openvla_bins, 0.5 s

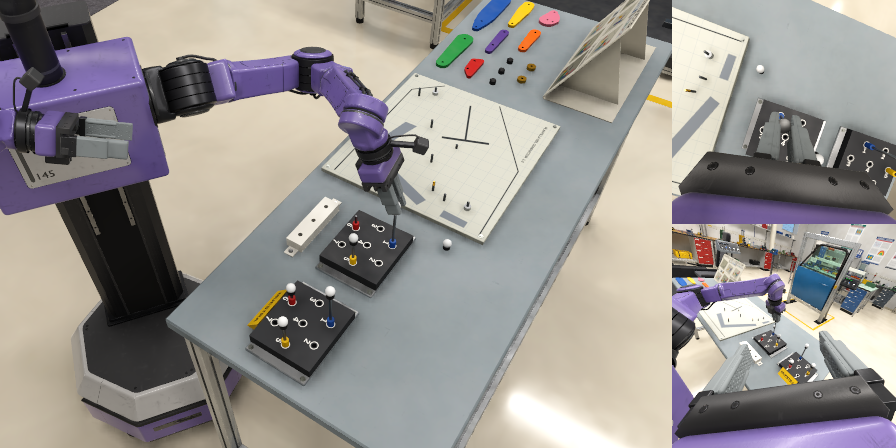R -346 -136 1025, 96 7 27, 22 40 -89, 94. L 118 -39 1254, 33 73 60, -41 68 -60, 16. Base. Camera 1869, 0 -66 -75

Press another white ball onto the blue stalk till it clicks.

128 128 128 128 128 128 255 129 133 132 128 128 128 0 128 128 128
